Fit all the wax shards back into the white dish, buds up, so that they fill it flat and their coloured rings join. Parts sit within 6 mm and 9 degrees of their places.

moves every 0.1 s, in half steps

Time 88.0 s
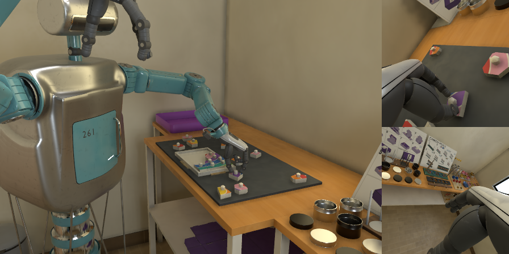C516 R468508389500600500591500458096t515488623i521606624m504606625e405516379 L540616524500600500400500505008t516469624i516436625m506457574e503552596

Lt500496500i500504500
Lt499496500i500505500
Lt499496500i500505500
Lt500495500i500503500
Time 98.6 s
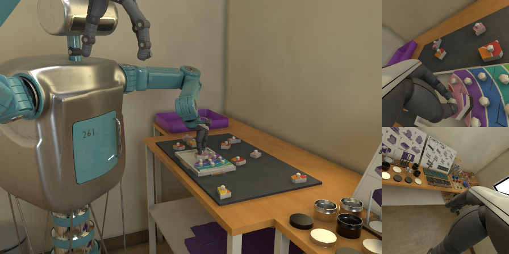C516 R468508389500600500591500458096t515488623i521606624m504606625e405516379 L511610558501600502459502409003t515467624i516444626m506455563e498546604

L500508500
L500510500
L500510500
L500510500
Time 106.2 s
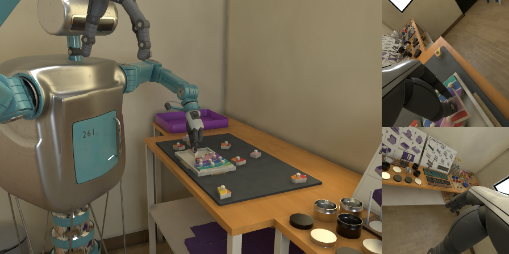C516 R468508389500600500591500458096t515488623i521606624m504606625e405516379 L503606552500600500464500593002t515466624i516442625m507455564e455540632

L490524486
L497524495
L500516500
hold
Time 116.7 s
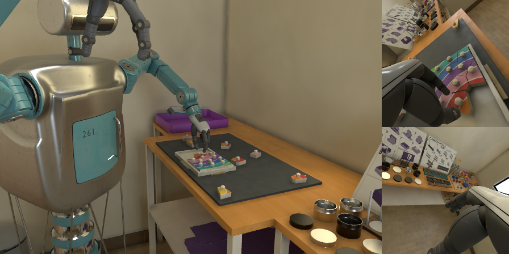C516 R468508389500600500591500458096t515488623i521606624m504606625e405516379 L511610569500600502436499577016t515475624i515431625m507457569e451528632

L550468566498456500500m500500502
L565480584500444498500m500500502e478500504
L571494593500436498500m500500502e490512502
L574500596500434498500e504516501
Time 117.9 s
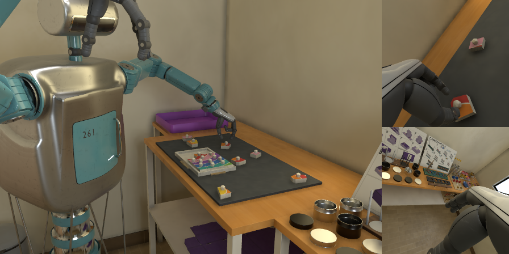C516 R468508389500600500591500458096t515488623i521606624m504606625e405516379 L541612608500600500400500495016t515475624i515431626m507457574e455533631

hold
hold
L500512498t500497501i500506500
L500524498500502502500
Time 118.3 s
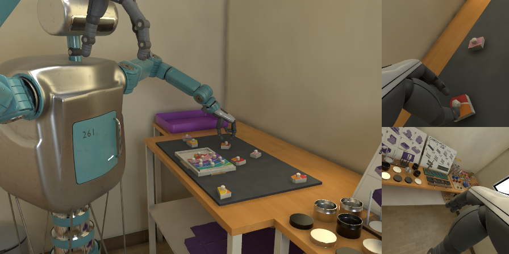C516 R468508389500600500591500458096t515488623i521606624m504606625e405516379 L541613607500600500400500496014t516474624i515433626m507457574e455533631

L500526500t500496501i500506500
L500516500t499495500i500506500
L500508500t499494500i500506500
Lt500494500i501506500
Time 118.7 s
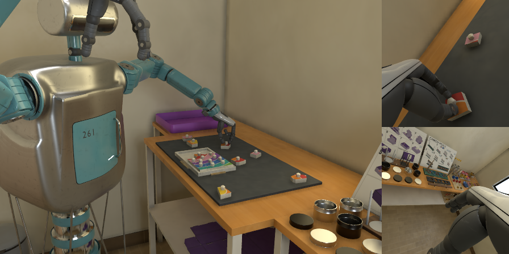C516 R468508389500600500591500458096t515488623i521606624m504606625e405516379 L541616607499600500400499496004t515468625i516441626m507457574e457534631

Lt500494500i501507500
Lt500498499i500503499
Lt501494497i501507497m500500499
Lt501491497i502509496m500500497
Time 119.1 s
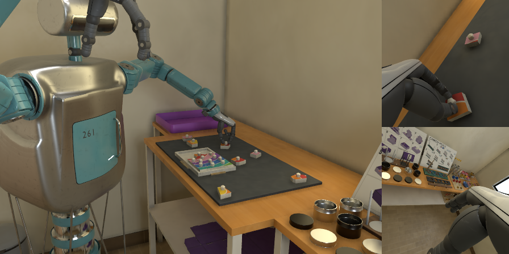C516 R468508389500600500591500458096t515488623i521606624m504606625e405516379 L541616607499600500400499496002t515467624i516443626m507457574e457534631

hold
L500498500m500500497
L500494500m500500497
L500486500m500500497
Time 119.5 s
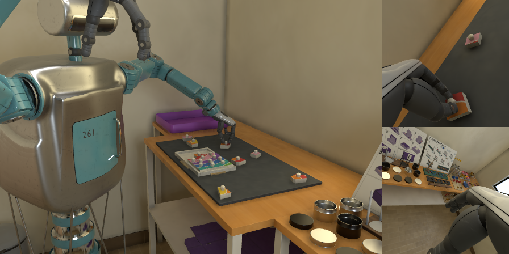C516 R468508389500600500591500458096t515488623i521606624m504606625e405516379 L541616607499600500400499496002t515467625i517443625m507457570e457534631

L500476500
L498466499m500500497
L492462492500506500500
L485460483500512500500m500500497
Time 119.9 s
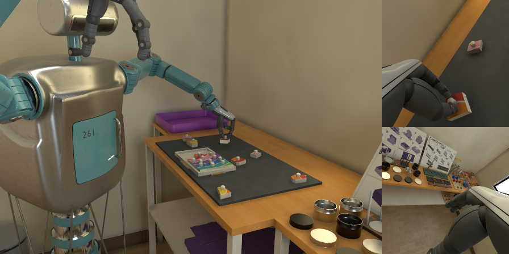C516 R468508389500600500591500458096t515488623i521606624m504606625e405516379 L540609606499600500400499499002t515467625i517443625m507457567e454532632

L466464463500524500500e468486504
L448470443500538500500m500500497e458486507
L434480426500550500500
L427492418500554500500
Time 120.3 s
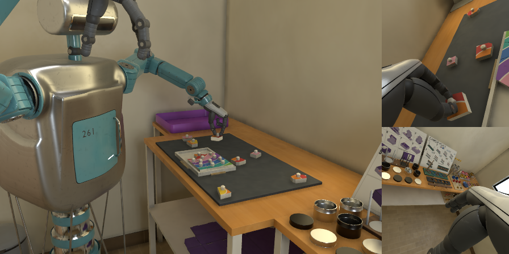C516 R468508389500600500591500458096t515488623i521606624m504606625e405515379 L528603594500600501404500528002t515467625i517443625m507456564e447529632

L424500414498556500500m500499499
L424502414498558500500
L422502415499558502500e491490498
L422502415499556502500e498498499
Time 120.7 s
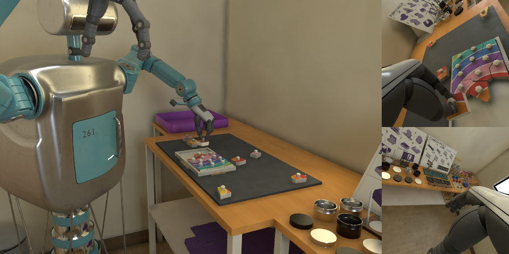C516 R468508389500600500591500458096t515488623i521606624m504606625e405516379 L513603576500600501423499564002t515467625i517443625m507456563e443525632

L428506421499552502500
L439510431500546500500
L456516451500534500500
L474522472498520500500
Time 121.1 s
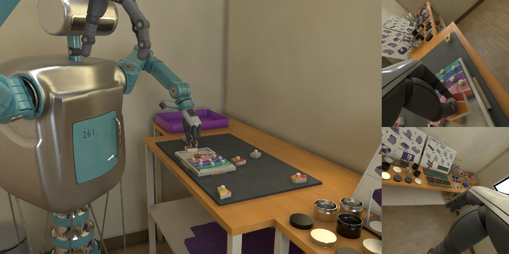C516 R468508389500600500591500458096t515488623i521606624m504606625e405516379 L501606564501600501445500583002t515467625i517443625m507456563e446525632

L489526488499508502500
L497524497
L500516500t502491498
hold
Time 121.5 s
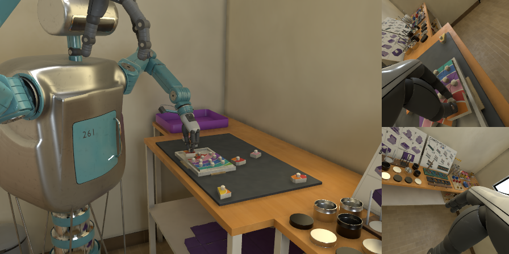C516 R468508389500600500591500458096t515488623i521606624m504606625e405516379 L500610563500600500446499584002t515467625i517443625m507456563e449527632

hold
hold
L502502500
L503504497500498500500
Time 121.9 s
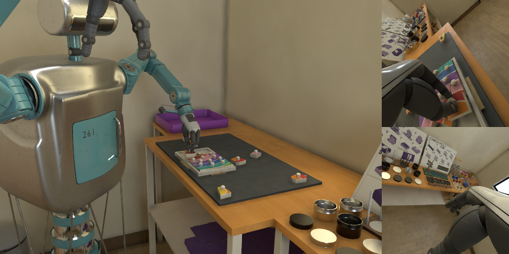C516 R468508389500600500591500458096t515488623i521606624m504606625e405516379 L501610563500600500446499584002t516466625i517443625m507456563e449527632

L503506497500496500500
L501508498
L500508498
L502508500
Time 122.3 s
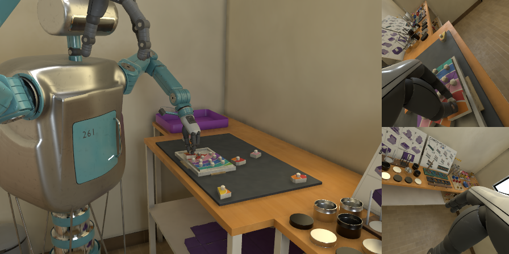C516 R468508389500600500591500458096t515488623i521606624m504606625e405516379 L501612562500600500445499583002t516466625i517443625m507456563e450528632

L504510499
L502512500
L500512500
L500512502
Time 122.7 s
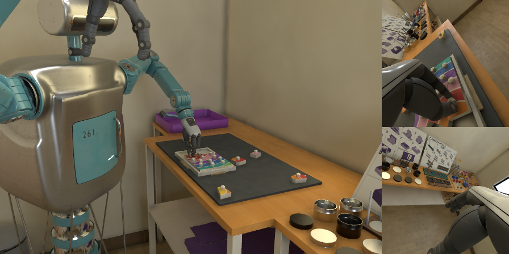C516 R468508389500600500591500458096t515488623i521606624m504606625e405516379 L501614562499600500445499583002t516466625i517443625m507456563e452529632

L500508500
L500504500
hold
hold
Lt501495499i500504499
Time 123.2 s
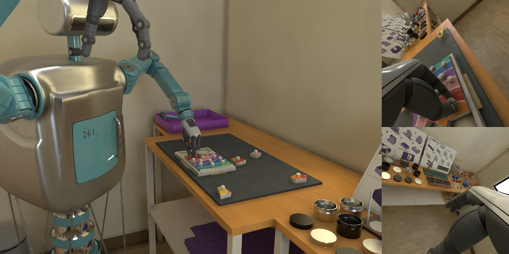C516 R468508389500600500591500458096t515488623i521606624m504606625e405516379 L501615562500600500445499583002t516466625i517443625m507456563e452529632

L500500500500498500500t500499500i500501500
Lt500501500i500499500
Lt500502500i500499500
Lt500502500i500498500
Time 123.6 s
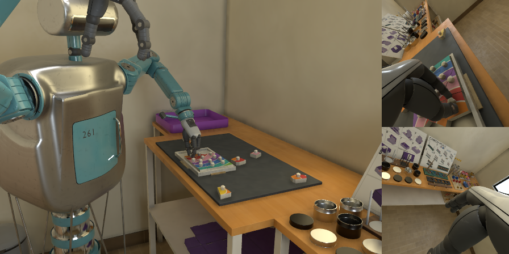C516 R468508389500600500591500458096t515488623i521606624m504606625e405516379 L501615562500600500444499583005t515468625i516441626m507456563e452529632

L500496500t500503500i500498500
L500492500t500507500i499492500m500501503
L500486502i499491499m500501507
L505478513500494500500m500500505
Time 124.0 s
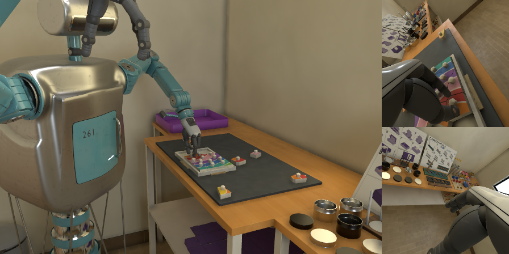C516 R468508389500600500591500458096t515488623i521606624m504606625e405516379 L501613562500600500444500583013t515474625i516434626m507457566e451529632

L510470530500482500500m500500503e460486504
L516468562500460500500t500500499i500499500m500500502
L523468595500438500500
L521480623500420500500m499500505e404492498
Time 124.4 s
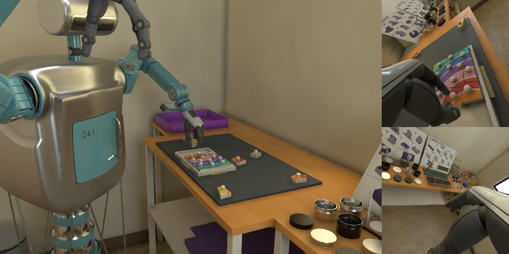C516 R468508389500600500591500458096t515488623i521606624m504606625e405516379 L505607574499600500424499565016t515475624i515431625m507457570e439524632

L516492636500410500500m499501503e402516496
L505500639502406500500m500500502e408534495
L495500640502404500500m500499502e417538490
L482500639502404500500e427540488
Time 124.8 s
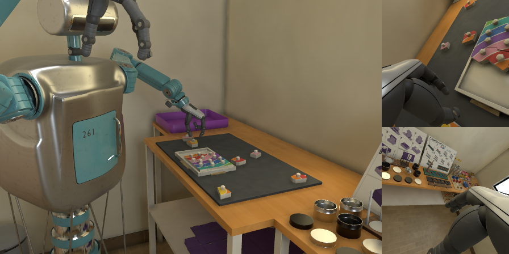C516 R468508389500600500591500458096t515488623i521606624m504606625e405516379 L506606603499600500400499504016t515475624i516431625m506457573e420529631

L473500637502406500500e439538487
L466506626502414500500e453536487
L464514610502424500500e473530490
L470526578502446500500e491514496
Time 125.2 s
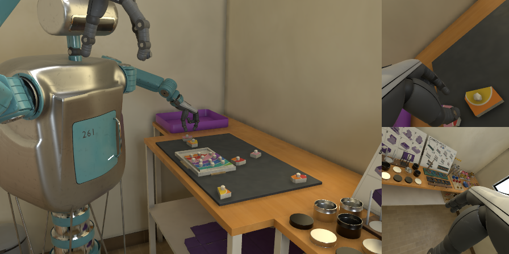C516 R468508389500600500591500458096t515488623i521606624m504606625e405516379 L499607629500600500417500444016t515475624i516431625m506456574e410537628

L482530544502468500500e505500503
L492522518e509496504
L498508507500496502500
hold
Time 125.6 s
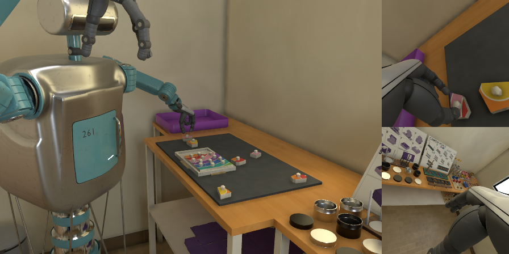C516 R468508389500600500591500458096t515488623i521606624m504606625e405516379 L497612635500600500426500433016t515475624i516431625m506456574e411536628

hold
hold
L500514498t500496500i500504500e507496502
L500526498e514492505
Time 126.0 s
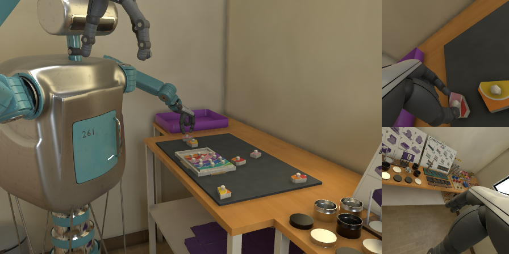C516 R468508389500600500591500458096t515488623i521606624m504606625e405516379 L497613635500600500426500433014t515473624i516433625m506456574e411536629

L500526498e514496505
L500516500t500497500i500504500e507502502
Lt500497500e498504500
L500502500t500497500i500504500
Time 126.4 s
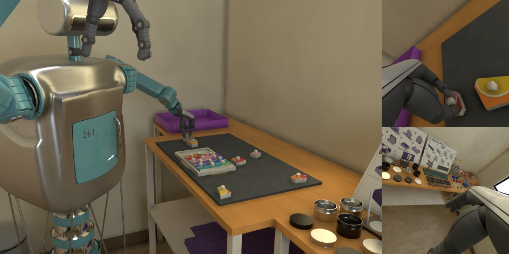C516 R468508389500600500591500458096t515488623i521606624m504606625e405516379 L497616635500600500426500433008t516469624i516437625m506456575e413536629

Lt500497500i500504500
Lt500497500i500504500
Lt499497500i500504500
Lt499497500i500505500
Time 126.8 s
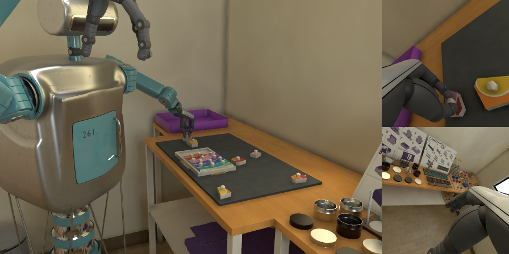C516 R468508389500600500591500458096t515488623i521606624m504606625e405516379 L497616635500600500426500433003t515467624i516441626m506456575e413536629

Lt500499499i500502499
Lt501495498i501505498m500500497
L500494500t501494498i501506498
L500486500t501493498m500500497
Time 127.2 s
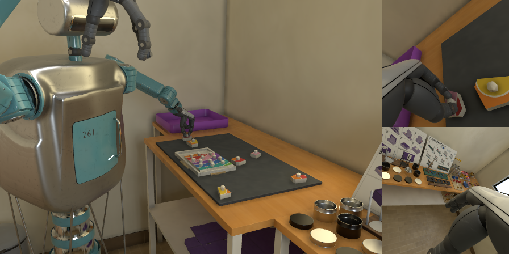C516 R468508389500600500591500458096t515488623i521606624m504606625e405516379 L497616635500600500426500433002t515466624i516442625m506456572e413536629

L500476500m500500497
L500468498500502500500i501506498m500500497
L503462489500510500500m500500497
L511460472500520500500m500500497
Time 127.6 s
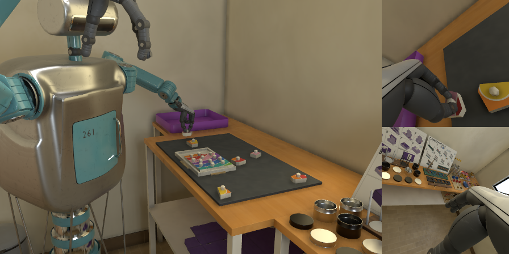C516 R468508389500600500591500458096t515488623i521606624m504606625e405516379 L497609634500600500423500436002t516466624i516442625m506456569e412531628

L524462442500544500500
L535470410500568500500m500500497
L545482387500586500500
L550494374500596500500m500500497
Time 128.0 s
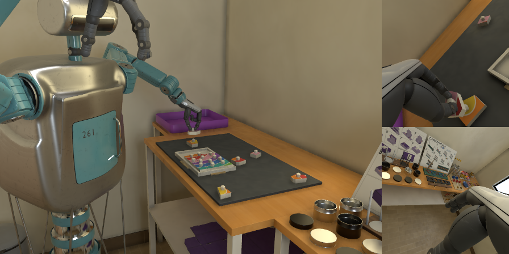C516 R468508389500600500591500458096t515488623i521606624m504606625e405516379 L505603614499600501402500482002t516466624i516442625m506455566e417523629

L551500369500600500500m500500497
L551502369498598500500e622454500
L548506380498590500500e619472498
L541510396498578499500e605504498
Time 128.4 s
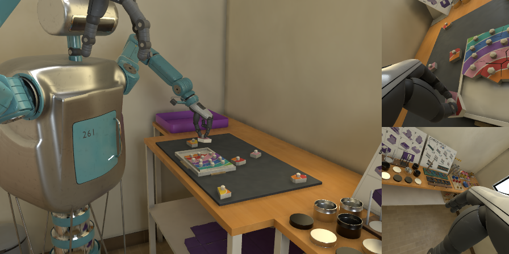C516 R469508389500600500591500458096t515488623i521606624m504606625e405516379 L515604588499600501412499548002t516466624i516442625m506455563e440514629

L531514426498558499500e573524502
L517520454498536499500
L507524480500516500500
L502526493500506500500
